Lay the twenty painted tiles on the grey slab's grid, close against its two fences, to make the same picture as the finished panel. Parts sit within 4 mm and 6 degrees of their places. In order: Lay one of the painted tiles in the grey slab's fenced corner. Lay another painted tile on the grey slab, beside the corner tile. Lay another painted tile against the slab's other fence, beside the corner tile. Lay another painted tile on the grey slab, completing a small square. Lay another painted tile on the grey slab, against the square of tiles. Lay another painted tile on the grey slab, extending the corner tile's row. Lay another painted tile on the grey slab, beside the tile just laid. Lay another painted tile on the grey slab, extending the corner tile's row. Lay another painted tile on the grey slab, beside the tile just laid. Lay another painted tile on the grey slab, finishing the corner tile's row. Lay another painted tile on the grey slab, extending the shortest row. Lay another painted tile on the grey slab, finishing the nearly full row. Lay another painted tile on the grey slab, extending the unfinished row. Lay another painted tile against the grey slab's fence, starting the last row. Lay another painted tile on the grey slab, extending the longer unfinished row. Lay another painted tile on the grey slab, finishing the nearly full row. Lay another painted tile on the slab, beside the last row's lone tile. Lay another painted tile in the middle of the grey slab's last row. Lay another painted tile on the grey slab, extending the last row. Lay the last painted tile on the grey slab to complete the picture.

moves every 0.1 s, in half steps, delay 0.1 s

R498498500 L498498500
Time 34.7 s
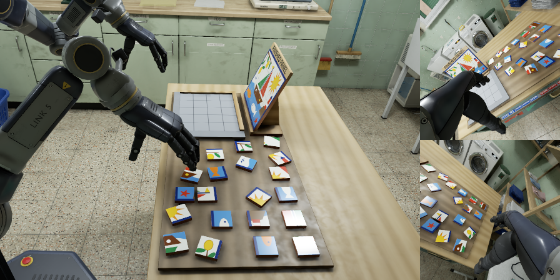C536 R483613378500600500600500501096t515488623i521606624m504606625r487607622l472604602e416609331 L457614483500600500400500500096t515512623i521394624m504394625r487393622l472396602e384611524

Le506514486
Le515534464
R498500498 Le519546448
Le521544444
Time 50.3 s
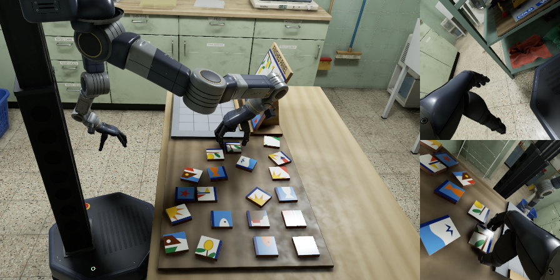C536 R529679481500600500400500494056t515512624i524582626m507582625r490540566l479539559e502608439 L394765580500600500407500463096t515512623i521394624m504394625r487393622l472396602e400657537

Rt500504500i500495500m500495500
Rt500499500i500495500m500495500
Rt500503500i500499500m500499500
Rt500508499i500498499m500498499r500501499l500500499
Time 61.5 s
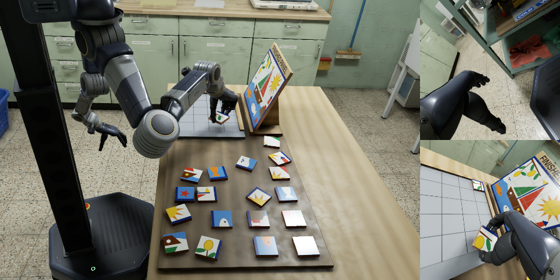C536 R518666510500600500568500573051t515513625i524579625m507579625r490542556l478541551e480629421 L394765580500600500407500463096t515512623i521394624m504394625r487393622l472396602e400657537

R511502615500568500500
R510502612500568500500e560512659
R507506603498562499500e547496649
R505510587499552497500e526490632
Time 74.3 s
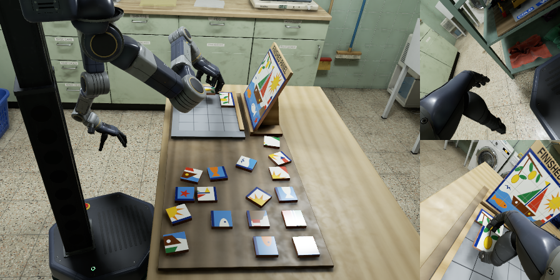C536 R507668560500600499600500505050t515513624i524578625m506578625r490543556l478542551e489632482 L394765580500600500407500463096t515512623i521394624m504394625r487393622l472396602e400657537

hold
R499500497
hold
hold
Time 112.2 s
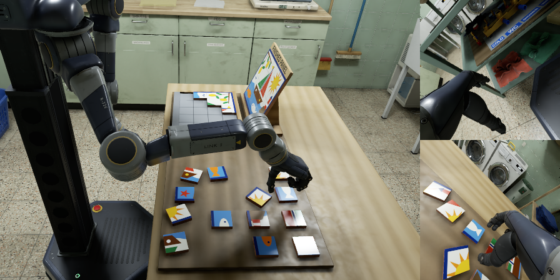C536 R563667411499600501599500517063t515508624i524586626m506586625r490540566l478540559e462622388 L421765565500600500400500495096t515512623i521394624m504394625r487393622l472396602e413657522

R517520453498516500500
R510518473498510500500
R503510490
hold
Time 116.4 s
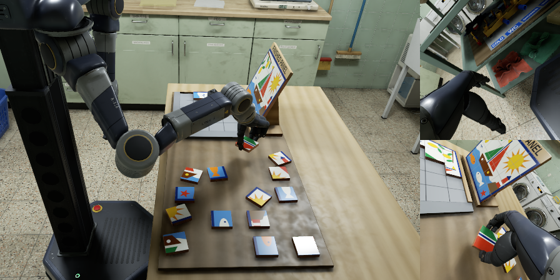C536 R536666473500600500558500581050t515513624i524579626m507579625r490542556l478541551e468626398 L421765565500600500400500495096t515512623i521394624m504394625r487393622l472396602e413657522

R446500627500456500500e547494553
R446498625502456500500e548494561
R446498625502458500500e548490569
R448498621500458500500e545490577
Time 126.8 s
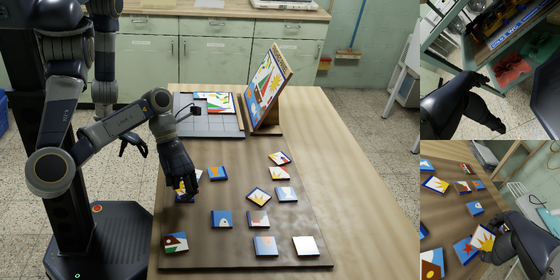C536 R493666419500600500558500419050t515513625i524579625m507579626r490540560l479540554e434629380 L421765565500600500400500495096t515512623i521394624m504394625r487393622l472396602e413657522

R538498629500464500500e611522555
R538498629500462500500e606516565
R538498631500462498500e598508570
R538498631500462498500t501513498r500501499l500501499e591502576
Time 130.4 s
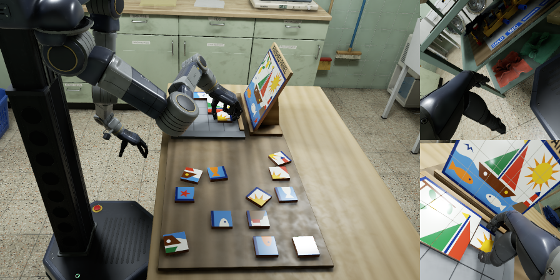C536 R523675519505600500600495505056t516510624i524582626m507581626r489543556l478542551e485625439 L421765566500600500400500495096t515512623i521394624m504394625r487393622l472396602e413657522

R502492504501500478500t499498500r500499504l500499503
R510494501501500482500t499499500r500498507l501498506
R518496501501500490500l501500503
R524498504r500500504l500500503
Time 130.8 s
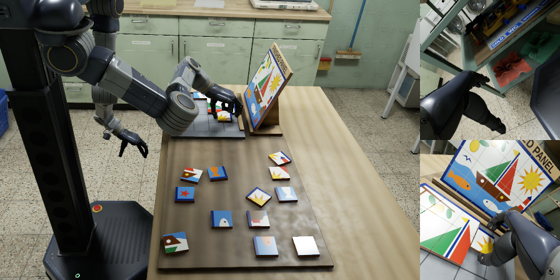C536 R525674520520598501598480505064t516507624i524586626m507586626r490541561l478540555e485626439 L421765566500600500400500495096t515512623i521394624m504394625r487393622l472396602e413657522

R524498504r500500502l500500502
R516498503r500500502
R508498501
Rr500500502l501500501
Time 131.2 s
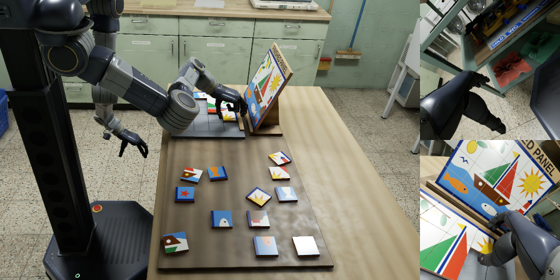C536 R530674521520598501598480505065t515507624i524586626m507587626r490541565l478540558e485625440 L421765566500600500400500495096t515512623i521394624m504394625r487393622l472396602e413657522

hold
Rt500502500
Rl500499501
R492496499
R486492497t500503500
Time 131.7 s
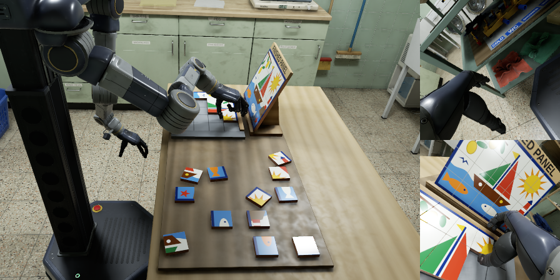C536 R529673521520598501598480505064t515507624i524586626m507587626r490541566l478539560e485625440 L421765566500600500400500495096t515512623i521394624m504394625r487393622l472396602e413657522

R491474491500500504500t500502500
R499458484499500508500t499500500e511478483
R506462462499498512500t500499500e510478463
R514478439499498516500e502490442
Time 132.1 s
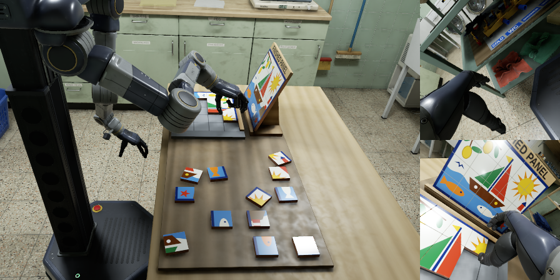C536 R529667517515599501599485506063t515508624i524586626m507587626r490541566l478539560e487622436 L421765566500600500400500495096t515512623i521394624m504394625r487393622l472396602e413657522

R524490413499498518500e491496423
R531496396499496518500e483496413
R537498388499496514500e478494410
R543500390499498510500e473494418
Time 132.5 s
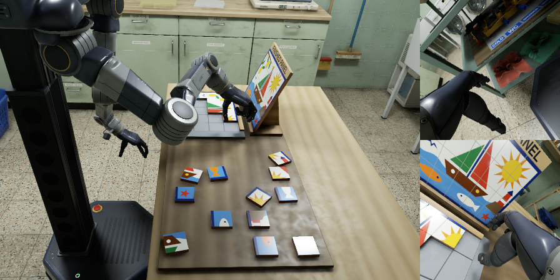C536 R535666495502600500600498508063t515508624i524586626m507587626r490541566l478539560e484621418 L421765566500600500400500495096t515512623i521394624m504394625r487393622l472396602e413657522

R549498393500498504500e471492426
R553498393500498502500e470490432
R555498395500498500500e472488442
R559500398e475488452
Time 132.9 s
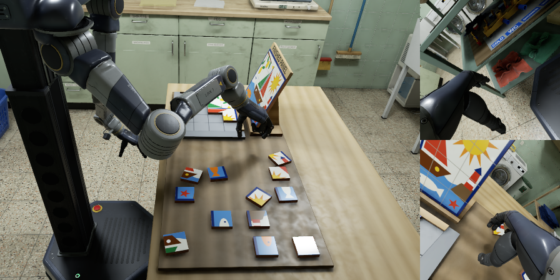C536 R547666472500600500600500510063t515508624i524586626m507587626r490541566l478539560e477619403 L421765566500600500400500495096t515512623i521394624m504394625r487393622l472396602e413657522

R560500404e482488465
R558502411500498500500e489488477
R551510429e495492488
R542516445
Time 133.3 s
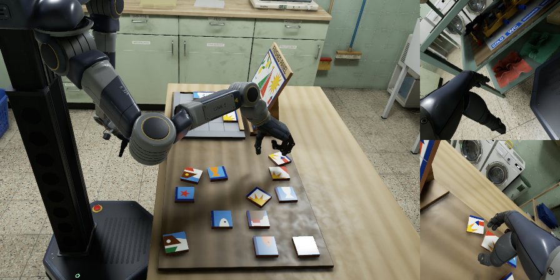C536 R560667453500600500599500511063t515508624i524586626m507587626r490541566l478539560e474616397 L421765565500600500400500495096t515512623i521394624m504394625r487393622l472396602e413657522

R526520464
R515518481
R504512492
hold
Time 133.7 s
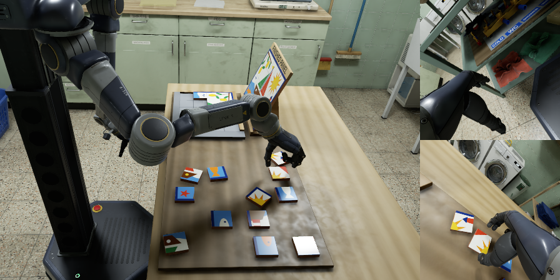C536 R564671447500600500599500511063t515508624i524586626m507587626r490541566l478539560e474617397 L421765566500600500400500495096t515512623i521394624m504394625r487393622l472396602e413657522

hold
R498498502
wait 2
R498498502
R498498504
hold
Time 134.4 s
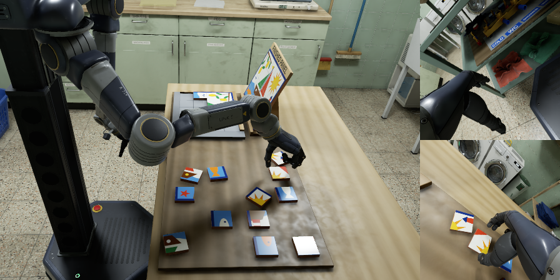C536 R564671448500600500599500511063t515508624i524586626m507587626r490541566l478539560e474617398 L421765565500600500400500495096t515512623i521394624m504394625r487393622l472396602e413657522

hold
hold
R498512500500502500500
R498528498
R498532500
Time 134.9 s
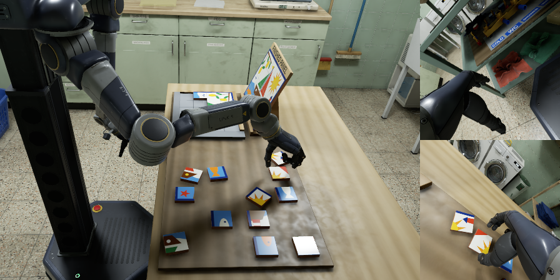C536 R564673448500600500600500510063t515508624i524586626m507587626r490541566l478539560e474619398 L421765566500600500400500495096t515512623i521394624m504394625r487393622l472396602e413657522

R498528500t500504500i500496500m500495500
R498520500t500505500
R498512502t500505500i500495500m500495500
Rt500505500i500495500m500494500
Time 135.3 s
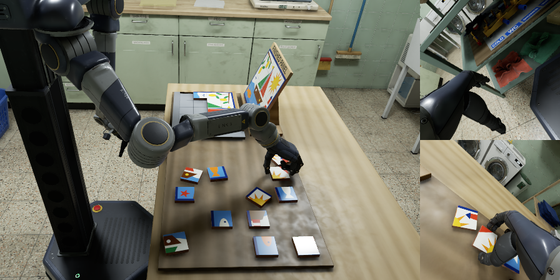C536 R564679447500600500600500510056t515511624i524583626m507582626r490541566l478539560e473621399 L421765566500600500400500495096t515512623i521394624m504394625r487393622l472396602e413657522

Rt500504500i500495500m500494500
R498498500t500499500i500499500m500498500
Rt500504500i500499500m500499499r500500499
Rt500509499i500498499m500497498r500500497l501501498
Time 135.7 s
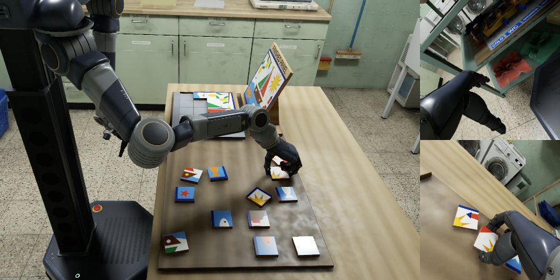C536 R564679448500600500600500510053t515511624i524580626m507579626r490541566l478539560e473621400 L421765566500600500400500495096t515512623i521394624m504394625r487393622l472396602e413657522

Rt501514498i499496499m500495498l501501497
R498494502t501512499r500500497
R494474506498498500500t500512499i499493500m499493499r500500497l501501497e504484492
R489452513498492498500t500511499e505476486
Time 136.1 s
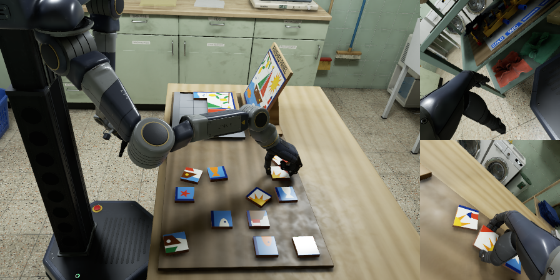C536 R564677448500600500599500511051t515514624i523580625m507580625r490541563l479540557e474620399 L421765566500600500400500495096t515512623i521394624m504394625r487393622l472396602e413657522

R474442532500480500500r500500497l500500498
R459442553500466500500r500500497l500500498
R443460575500452500500
R434480588500444500500i500494499r500501497l500501498e502494498
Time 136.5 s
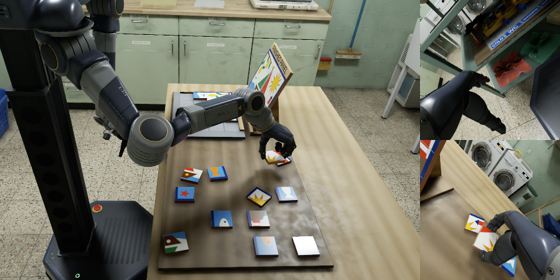C536 R554666461501600500592500539050t515514624i523579626m506579625r490540559l478540554e473617396 L421765565500600500400500495096t515512623i521394624m504394625r487393622l472396602e413657522

R428494596500438502500e506496504
R426498598500436500500e511498513
R426500599500436500500r500501498l500501498e517500521
R426500599500436502500e522502529
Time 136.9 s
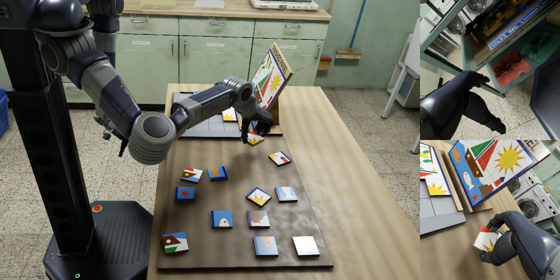C536 R538666482501600499564500577050t515514624i524579625m506579625r490542557l478542552e476616398 L421765566500600500400500495096t515512623i521394624m504394625r487393622l472396602e413657522

R426500599500436502500e526502538
R426498598502436500500e529502546
R428500594502440500500e529502552
R434502588500444500500e530502560
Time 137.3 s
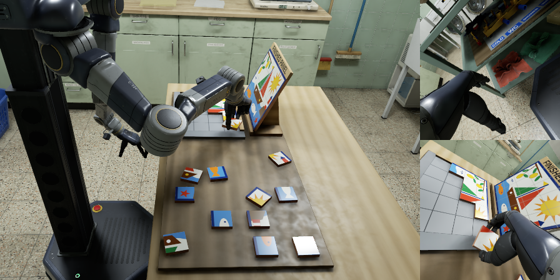C536 R524666501500600500527500596050t515514624i524579625m506579625r490542556l478542551e482616408 L421765566500600500400500495096t515512623i521394624m504394625r487393622l472396602e413657522

R443506575500452500500e525504556
R456510557500462500500e517506547
R470512538500474500500e510506535
R481512521502486500500e505506520
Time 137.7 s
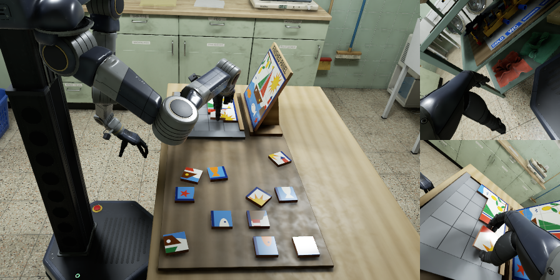C536 R515668514501600499498501600050t515514624i524579625m506579625r490542556l478542551e486617418 L421765566500600500400500495096t515512623i521394624m504394625r487393622l472396602e413657522

R492506507502494500500e501504508
hold
R498498500
hold
R498500500
R496512498500498500500
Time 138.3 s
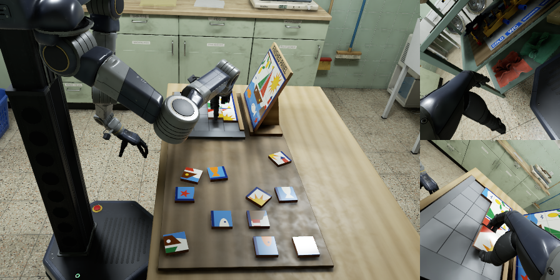C536 R514669515500600500495500600050t515514624i524579625m506579625r490542556l478542551e486618419 L421765566500600500400500495096t515512623i521394624m504394625r487393622l472396602e413657522

R496524498500496500500
R498526498500496500500
R500520498t500509499i500496499m500496499r500501500
R502514500t500503500i500499500m500498500
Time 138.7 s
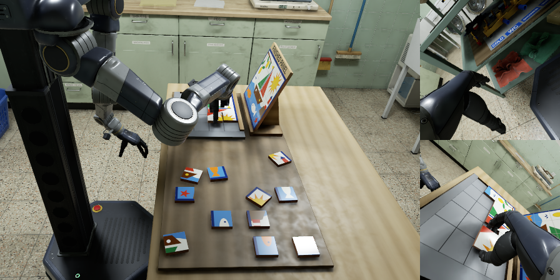C536 R514674515500600500493500600050t515514624i524579625m506579625r490542556l478542551e485620420 L421765566500600500400500495096t515512623i521394624m504394625r487393622l472396602e413657522

R502508500t500499500i500501500m500501500r500499500
R500500500504500500500t500498500i500502500m500502500r500499500
R498494498510502501500t500497500i500503500m500503500
R496492496516502501500t500496500i500504500m500504500
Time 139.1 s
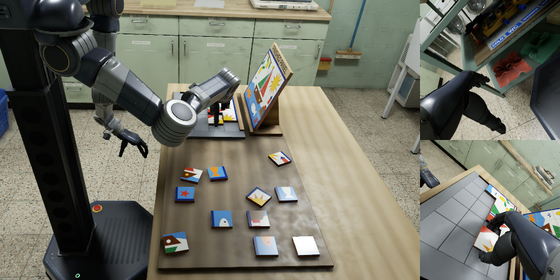C536 R514676515500600502493498600054t515512624i524581625m506581625r490542556l478542551e484622419 L421765566500600500400500495096t515512623i521394624m504394625r487393622l472396602e413657522

R494492496522502501500t500496500i500504500m500505500r500500503l501498504
R494492502522502501500i500503500r500499503l500499503
R497492512518502501500r500499507l501498506
R501496522510502501500
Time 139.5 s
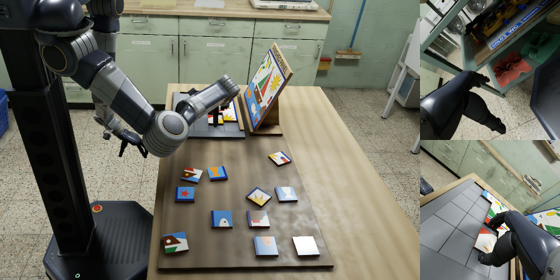C536 R513674516499598518495482598063t515507624i524585625m506586625r490541560l478540554e478628416 L421765566500600500400500495096t515512623i521394624m504394625r487393622l472396602e413657522

R502498526l500500503e509494517
R500500524r500500502l500500502
R499500518r500500502l500500502
R497498510r500500502l501499502
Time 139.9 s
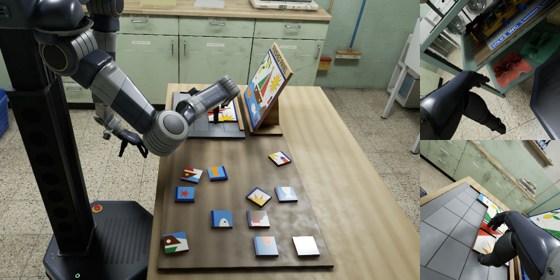C536 R514674521499598520495480598064t515507624i524586625m506586625r490540564l478540558e480627419 L421765566500600500400500495096t515512623i521394624m504394625r487393622l472396602e413657522

Rt500501500r500500502
R498498500
hold
Rt500503500
R498498494
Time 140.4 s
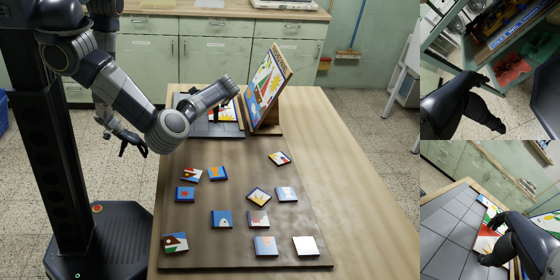C536 R514674522499598520495480598065t515506624i524586625m506586625r490540566l479539559e480627420 L421765566500600500400500495096t515512623i521394624m504394625r487393622l472396602e413657522

R499492486
R501474484496500500500
R503456480492504499500t500499500
R511462461488510499500t500499500
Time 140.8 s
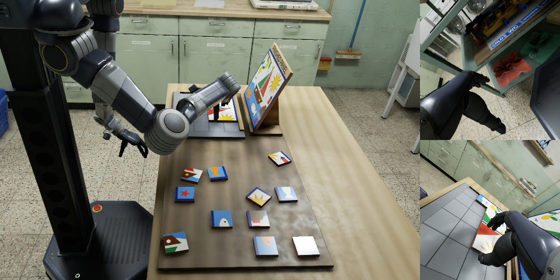C536 R515669518499599517496483598062t515508624i524586625m506586625r490540566l479539559e481624417 L421765566500600500400500495096t515512623i521394624m504394625r487393622l472396602e413657522

R518480437484514499500e503468460
R528492410482520501500e493470447
R533496392482524503500e482476439
R536498382486528501500e470484434
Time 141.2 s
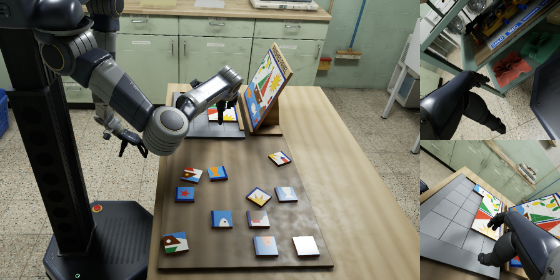C536 R521666500500600505511495599063t515508624i524586625m506586625r490540566l479539559e479619406 L421765566500600500400500495096t515512623i521394624m504394625r487393622l472396602e413657522

R536498378490528501500e460490433
R536500376494528502500e454496439
R538498376498528500500e449498445
R538498376500528500500e449500451
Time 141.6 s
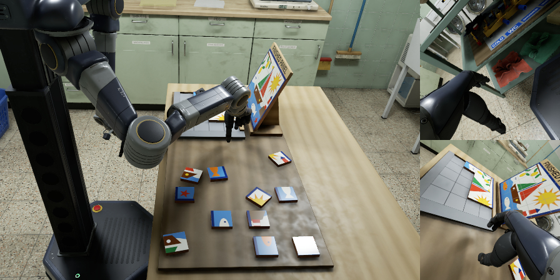C536 R530666469500600500534500594063t515508624i524586625m506586625r490540566l479539559e469617392 L421765565500600500400500495096t515512623i521394624m504394625r487393622l472396602e413657522

R538498376500526500500e453498457
R536500378498526500500e458498465
R536500378498528500500e464496472
R536500382500528500500e469496476
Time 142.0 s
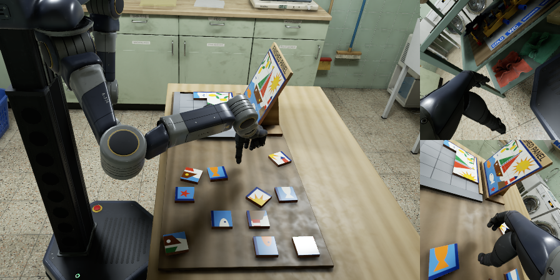C536 R538666442500600500553500585063t515508624i524586625m506586625r490540566l479539559e459617384 L421765565500600500400500495096t515512623i521394624m504394625r487393622l472396602e413657522

R533502390500526500500e477496483
R528510408498520500500e487498491
R523516427498516500500e492502497
R513520455498510500500e496504500
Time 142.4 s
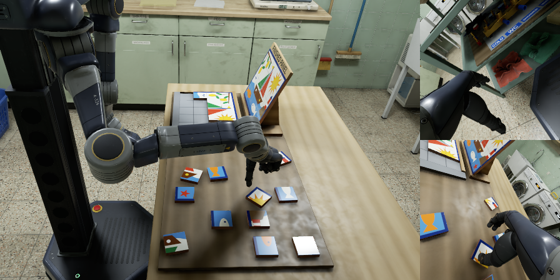C536 R544668424500600500564500577063t515508624i524586625m506586625r490540566l479539559e456617382 L421765565500600500400500495096t515512623i521394624m504394625r487393622l472396602e413657522

R508520474498506498500
R503512490
R498502498500502500500
hold
